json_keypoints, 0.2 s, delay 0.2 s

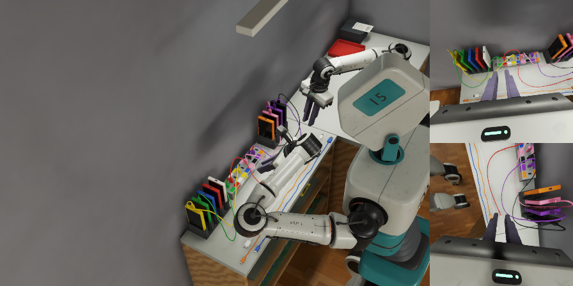R 435 -243 173, 14 11 -98, 94 -33 10, 20. L 440 102 245, 65 0 -76, 0 -100 0, 20. Base. Camera -141 1035 1544, 44 -53 -72, -83 -55 -11
{"right": {"points": [418.1, -256.0, 291.1, 416.5, -236.8, 171.0, 453.9, -250.0, 175.0]}, "left": {"points": [362.4, 102.1, 336.6, 440.2, 82.0, 245.2, 440.2, 121.9, 245.2]}, "base": [0.0, 0.0, 0.000]}

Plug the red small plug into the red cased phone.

{"right": {"points": [434.8, -292.7, 204.5, 416.1, -291.9, 84.3, 456.0, -292.2, 84.7]}, "left": {"points": [362.9, 102.4, 336.0, 440.5, 82.3, 244.6, 440.5, 122.2, 244.5]}, "base": [0.0, 0.1, 0.000]}
